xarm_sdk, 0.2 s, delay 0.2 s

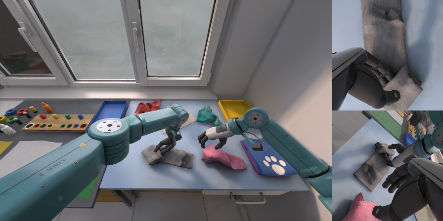R 464 -197 818, 0 0 -100, 21 98 0, 40, tips 15 19 124, 21 74 125, 4 75 126. L 478 37 752, -34 76 -56, -23 51 83, 21, tips 15 -29 124, 21 -64 125, 4 -65 125. Base. Head 0 43. Camera 177 0 1303, 73 0 -68, 0 -100 0
right.set_servo_cartesian([464.3, -197.2, 817.9, -180.0, 0.1, 168.0])
right.set_gripper_position(353)
right.move_thumb(14.9, 19.4, 124.4)
right.move_index(21.3, 73.9, 125.3)
right.move_middle(4.1, 74.7, 125.7)
left.set_servo_cartesian([478.1, 37.3, 751.6, 124.0, -0.1, -156.0])
left.set_gripper_position(182)
left.move_thumb(15.3, -29.2, 124.0)
left.move_index(21.0, -64.4, 125.4)
left.move_middle(4.4, -65.0, 125.1)
base.move(0.0, 0.0, 0.0)
head.move(0.1, 42.9)

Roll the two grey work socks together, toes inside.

right.set_servo_cartesian([464.2, -197.1, 817.6, -180.0, 0.0, 168.1])
right.set_gripper_position(352)
right.move_thumb(14.8, 19.7, 124.3)
right.move_index(21.3, 73.8, 125.3)
right.move_middle(3.9, 74.1, 126.0)
left.set_servo_cartesian([479.1, 34.8, 753.2, 124.0, -0.1, -156.0])
left.set_gripper_position(176)
left.move_thumb(15.3, -29.1, 124.0)
left.move_index(21.1, -64.6, 124.8)
left.move_middle(4.4, -64.0, 125.1)
base.move(-0.2, 0.1, 0.0)
